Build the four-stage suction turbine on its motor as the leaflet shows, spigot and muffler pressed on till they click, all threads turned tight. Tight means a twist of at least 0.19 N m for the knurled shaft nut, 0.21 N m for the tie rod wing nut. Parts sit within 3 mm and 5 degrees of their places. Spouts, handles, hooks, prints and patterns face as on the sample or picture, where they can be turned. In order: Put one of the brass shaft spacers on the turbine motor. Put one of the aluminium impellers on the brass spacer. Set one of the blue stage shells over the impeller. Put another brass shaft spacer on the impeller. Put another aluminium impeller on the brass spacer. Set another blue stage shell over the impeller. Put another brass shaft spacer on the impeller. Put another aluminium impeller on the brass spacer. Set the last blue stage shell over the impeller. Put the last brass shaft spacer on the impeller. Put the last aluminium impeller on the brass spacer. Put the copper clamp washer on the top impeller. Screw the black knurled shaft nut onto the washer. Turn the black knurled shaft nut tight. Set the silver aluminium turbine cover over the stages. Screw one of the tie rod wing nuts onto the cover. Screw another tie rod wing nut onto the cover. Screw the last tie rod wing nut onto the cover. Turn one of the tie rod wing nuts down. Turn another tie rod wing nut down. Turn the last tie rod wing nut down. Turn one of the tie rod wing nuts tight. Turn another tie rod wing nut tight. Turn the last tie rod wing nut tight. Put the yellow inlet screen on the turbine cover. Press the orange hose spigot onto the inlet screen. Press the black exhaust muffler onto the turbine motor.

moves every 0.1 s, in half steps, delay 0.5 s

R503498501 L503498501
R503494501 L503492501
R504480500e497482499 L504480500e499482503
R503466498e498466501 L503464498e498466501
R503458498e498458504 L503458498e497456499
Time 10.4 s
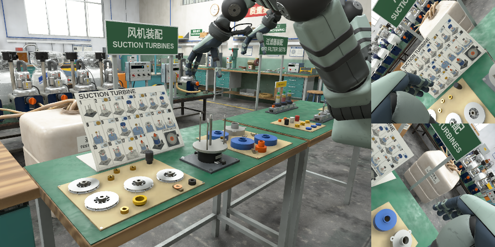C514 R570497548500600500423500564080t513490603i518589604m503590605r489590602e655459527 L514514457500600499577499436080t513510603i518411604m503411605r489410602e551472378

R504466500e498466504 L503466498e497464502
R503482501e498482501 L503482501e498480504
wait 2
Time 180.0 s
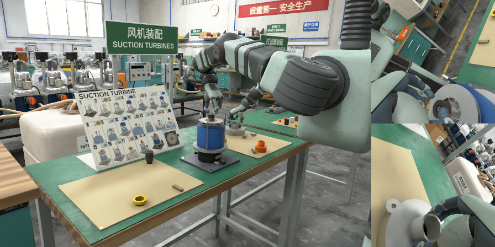C514 R565590593500600501405499531033t513516604i520563605m505562605r492534554e627514533 L524555498500600499463501593016t520479591i514440593m506462553r492463547e530494452

R496464483 L471518449500462500500t499500500
R489454465t502516496r500501498 L473518452500462500500
R478444443 L474518454500462500500
R470438426t502518496i499490498m499492498 L474518456502460499500m500500501
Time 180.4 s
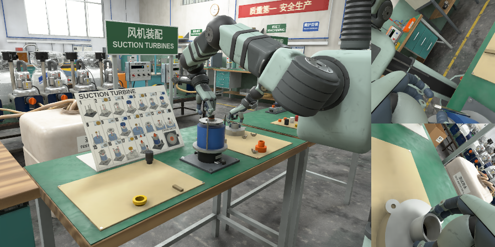C514 R564590593500600501405499531033t512516604i520562606m505561605r492534551e627514533 L516555486500600499448501585016t515480591i514440592m506462558r492465551e524483444

R465436417500502500500t502520495i499489497m499491497r500501499 L475520458502460499500
R465438414t502521495i499488497m500490497 L477520460500462500500
R464440413500502500500r500501499 L476520462500462500500
R464442413500502500500e504468492 L478518464500462500500
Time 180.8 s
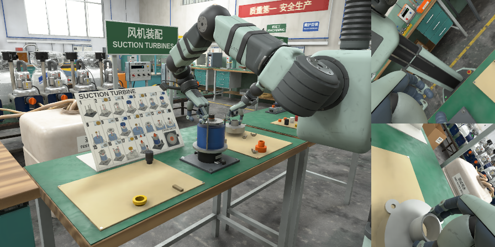C514 R563585590500600501405499531033t513516605i520562606m505561605r492534549e630508533 L510559475500600499427501568015t514480591i514441592m506463562r492466555e518478437

R464440413500502500500 L479518463500462500500
R464440413500502500500 L479518463500462500500
R464440413500504500500 L479520463500462500500
R463442411 L476520462500462500500
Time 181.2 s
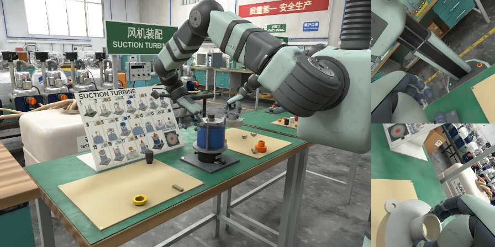C514 R556572575499600501405499532032t513516604i520562605m505560605r492535547e636498532 L505563467501600499411501545015t514480591i514441592m506463562r492466555e512476430

R462442414500504500500 L476518462502462499500
R462442414 L476518462502462499500
R463446411499502498500e459466479 L478520461500462500500e476504455
R463450409499502498500 L478522461500462500500
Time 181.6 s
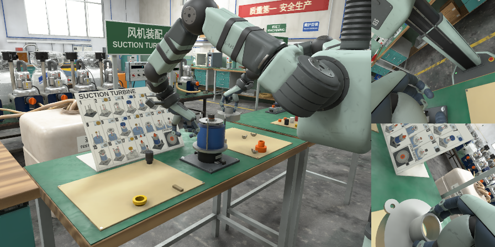C514 R549561557499600501406499533032t513516604i521562605m505560605r492536547e637490530 L500567460501600499402501519015t514480590i514441592m506463563r492466555e508476423

R463456409500502500500 L477522460501462502500
R462464407500502500500 L475522458501462502500
R461476403500502500500 L473522455500462500500
R461486403 L469526450500462500500
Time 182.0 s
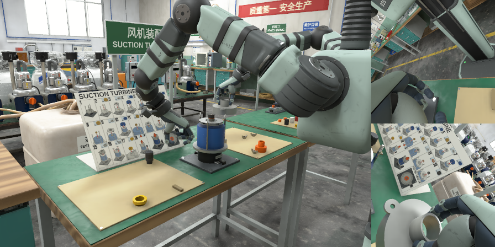C514 R541549539499600501407499536032t513516604i521562605m505560605r492536547e632481526 L495571453502600500400502491015t514480590i514441592m506463563r492466555e503476415

R464498413e439490467 L467530444500464500500
R472508429e445500475 L465532443500466500500
R483514454498502501500 L465532443500474500500
R494512477 L468528449498482501500
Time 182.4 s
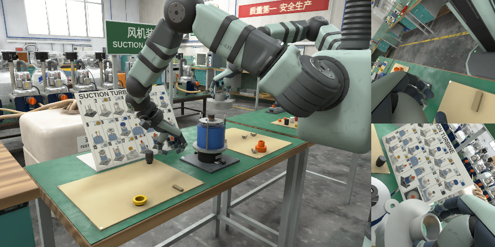C514 R533540520500600501407499537032t513516604i521562605m505560605r492536547e622474520 L490576445501600500407501464015t514480590i514441592m506463563r492466555e499476405

R501508492 L478520461498490501500
L487512475
L497506487
hold
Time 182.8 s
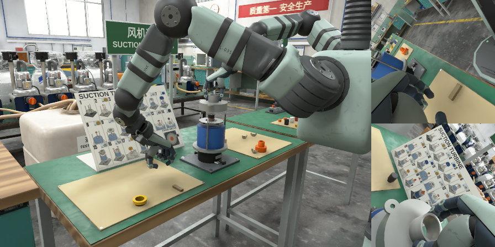C514 R525540502500600501407499537032t513516604i521562605m505560605r492536547e610470513 L482582434502600500419501441015t514480590i514441592m506463563r492466555e495480395

R503498500 L502498499
hold
hold
hold
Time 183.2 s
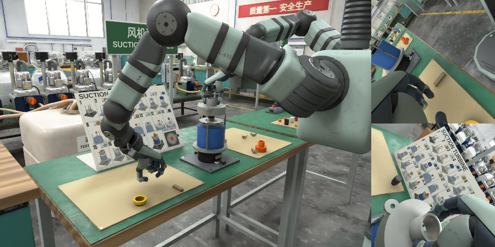C514 R523542499499600500408499538032t513516604i521562605m505560605r492536547e607471512 L477587425501600500425501434015t514480590i514441592m506463563r492466555e492484390

R504498502 L504498502
L507496505
R507498502
R506498501
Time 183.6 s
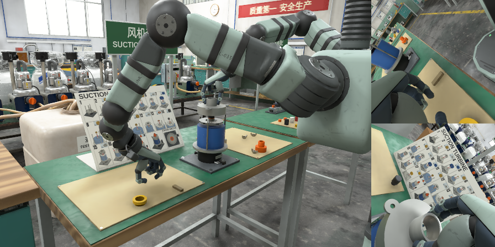C514 R523542499499600500408499538032t513516604i521562605m505560605r492536547e607471512 L476588425501600500425501434015t514480590i514441592m506463563r492466555e492484389

hold
hold
R503498500
R504502502
R504506505500502500500
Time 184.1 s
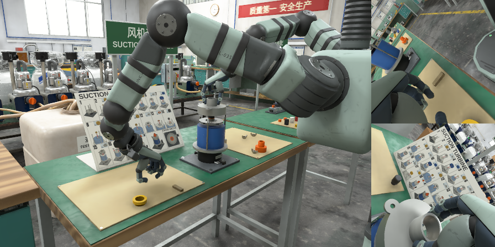C514 R524542499499600500408499538032t513516604i521562605m505560605r492536547e608471512 L477588426501600500425501434015t514480590i514441592m506463563r492466555e492484390

R504510505 L504498499
R504510502
R504510499
R504508499
R504510499
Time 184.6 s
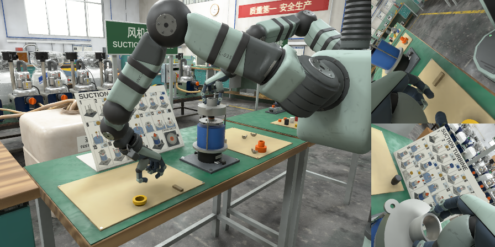C514 R524542499499600500408499538032t513516604i521562605m505560605r492536547e608471513 L477588425501600500425501434015t514480590i514441592m506463563r492466555e492484390

R503510500
R502510499t503521494i497488497m500492497
R502508499
R504510499
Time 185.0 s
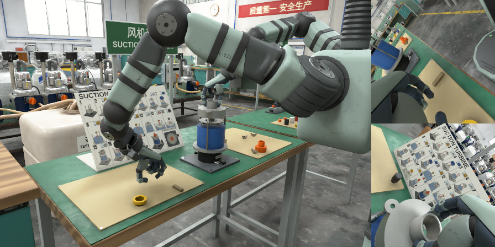C514 R524545500499600500408499539032t513516604i521562605m505560605r492536547e607472513 L477588425501600500425501434015t514480590i514441592m506463563r492466555e492484390

R504510499
R504510499
R503508500
R503508500
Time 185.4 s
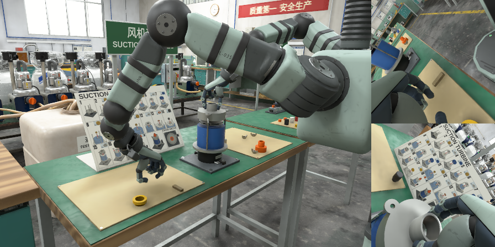C514 R524547500499600500408499539032t513516604i520562605m505560605r492536547e606473513 L477588425501600500425501434015t514480590i514441592m506463563r492466555e492484390

R503510500
R504514499t500522495i499489498
R503498500500500500500
hold
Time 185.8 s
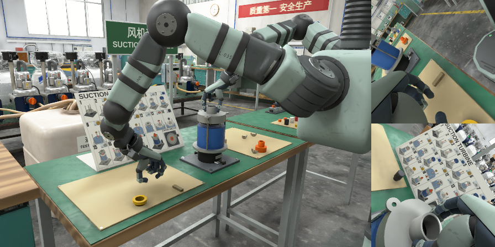C514 R524550500499600500408499539032t515516604i519562605m505560605r492536547e606474514 L477588425501600500425501434015t514480590i514441592m506463563r492466555e492484390

hold
hold
hold
hold
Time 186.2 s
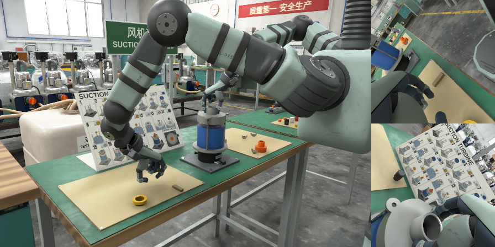C514 R524551500499600500408499539032t514516604i519562605m505560604r492536547e605475514 L477587425501600500425501434015t514480590i514441592m506463563r492466555e492484390

hold
R504502499
R504506499
R504510499
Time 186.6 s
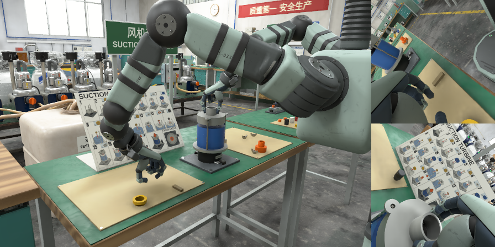C514 R523551500499600500408499539032t513516604i520562605m505561605r492536547e605475514 L477588425501600500425501434015t514480590i514441592m506463563r492466555e492484390

R503510500
R503510500
R503508500
hold
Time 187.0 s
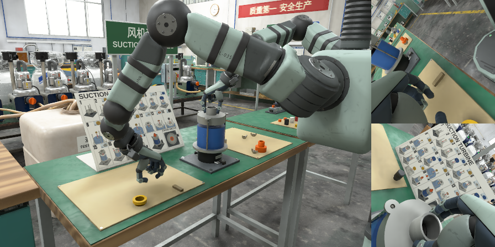C514 R524551500499600500408499539032t513516604i520562605m505561605r492536547e605475514 L477588425501600500425501434015t514480590i514441592m506463563r492466555e492484390

R504500499
hold
hold
R503498500500502500500t501518496i499489498m500493498
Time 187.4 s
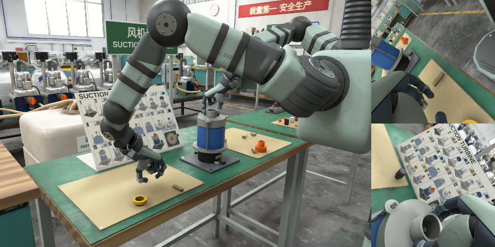C514 R524553500499600500408499539032t513516604i520562605m505561605r492536547e605476514 L477588425501600500425501434015t514480590i514441592m506463563r492466555e492484390

Rt500507499i500495499m500497499
Rt500499500i500501500m500501500
hold
Ri499501500m500501500
Rt501500500i500501500m500501500
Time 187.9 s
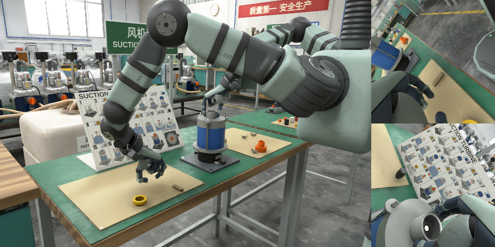C514 R524554500499600500408499539032t513516604i520562605m505561605r492536547e605476515 L477588425501600500425501434015t514480590i514441592m506463563r492466555e492484390

R503488497t500498500i500502500m500502500
R504476499t500494500i500506500m500506500r500499502
R507468505t500492500i500507500m500507500r500499504
R514466514t500495500i500504500r500498505
R530474533500502500500t500498500r500498505
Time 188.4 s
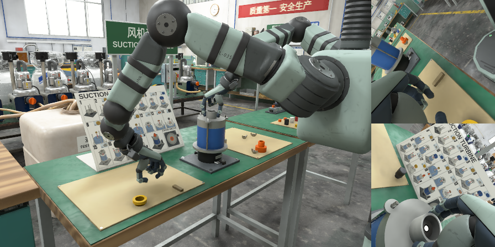C514 R524554500499600500408499540036t513514605i520564606m505562605r492536547e604476514 L477588425501600500425501434015t514480590i514441592m506463563r492466555e492484390

R545486554500506500500r500499505
R559508571500512500500t500501500
R565524578500518500500e558526538
R566540580500524500500
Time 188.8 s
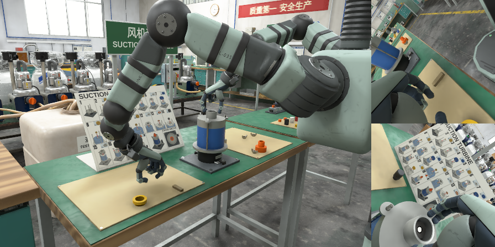C514 R524549500499600500408499540048t513508605i520570606m505568605r492535549e606474514 L477588425501600500425501434015t514480590i514441592m506463563r492466555e492484390

R565548578500528500500
R563556575500532500500
R561558574500534500500
R561560574500534500500
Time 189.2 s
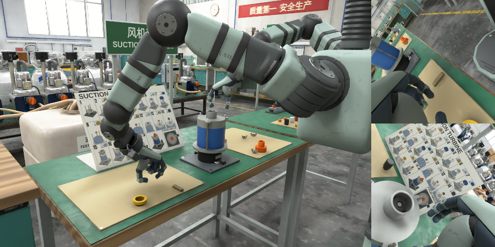C514 R533548512499600501411499545049t513508605i520570606m505570605r492533555e616473518 L477587425501600500425501434015t514480590i514441592m506463563r492466555e492484390

R561560574500534500500
R560560572500534500500e525544521
R560560572500532500500
R560560572500526500500
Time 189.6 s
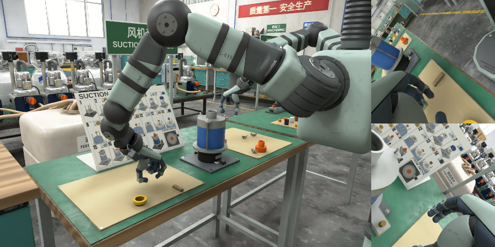C514 R546559529499600500422499563049t513508605i520570606m505570605r492534555e626480525 L477587425501600500425501434015t514480590i514441592m506463563r492466555e492484390

R558558569500520500500
R552552563500516500500
R545544554503510500500
R532532538
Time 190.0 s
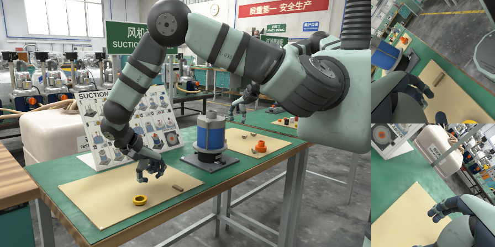C514 R558572544499600500440500580049t513508605i520570606m505570605r492534555e632487529 L477587425501600500425501434015t514480590i514441592m506463563r492466555e492484390

R522520523500502500500
R510508509
hold
hold
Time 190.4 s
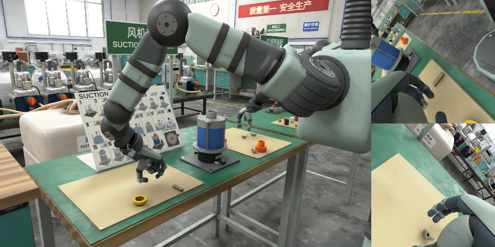C514 R570583559500600500452500588049t513508605i520570606m505570605r492534555e639495532 L477587425501600500425501434015t514480590i514441592m506463563r492466555e492484390

hold
hold
R499498498
hold
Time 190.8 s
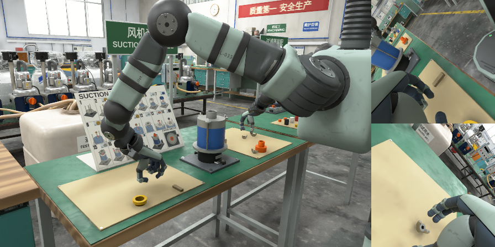C514 R573587563500600501453500588049t513508605i520570606m505570605r492534555e642498532 L477587425501600500425501434015t514480590i514441592m506463563r492466555e492484390

R500498497
hold
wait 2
R501502504t500503500i500497500m500497500
R502508514t500507500i500493500m500493500
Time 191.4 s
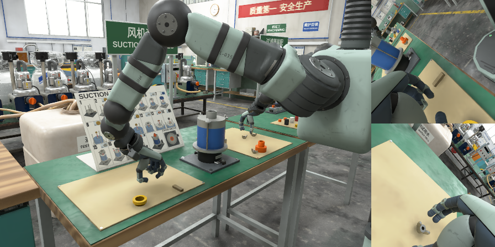C514 R573587563500600500453500588049t513508605i520570606m505570605r492534555e641498532 L477587425501600500425501434015t514480590i514441592m506463563r492466555e492484390

R500520526t500510500i500490500m500490500
R503530534t500511500i500489500m500489500
R502536530501500502500t500505499i500497499m500498499
R503536519t500499500i500499500m500499500
R502528509t499500500i500498500m500498500
R501518502t500499500i500500501m500500501
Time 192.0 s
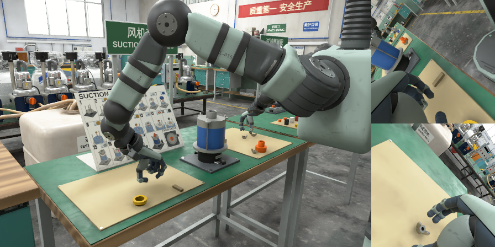C514 R573588564500600500453500588044t513511605i520568606m505568605r492534555e641499532 L477587425501600500425501434015t514480590i514441592m506463563r492466555e492484390

Rt500510498i500495499m500496499r500500499e497516503
R502502499t500501500i500498500m500499500r500500501
Rt500501500m500499500
Rt501506499i500495499m500496499r500500499
